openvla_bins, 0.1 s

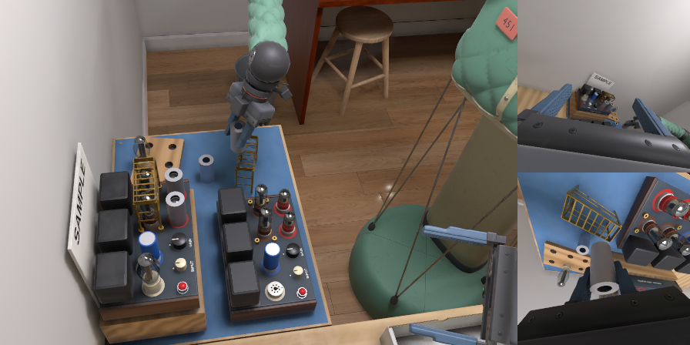R -56 -86 1163, -38 73 57, 61 66 -43, 37. L 207 133 601, -96 -16 22, 21 -95 25, 110. Base. Camera 1061, 4 -62 -78

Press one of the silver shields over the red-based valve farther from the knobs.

145 137 116 125 128 127 62 128 128 128 128 128 128 255 128 128 128
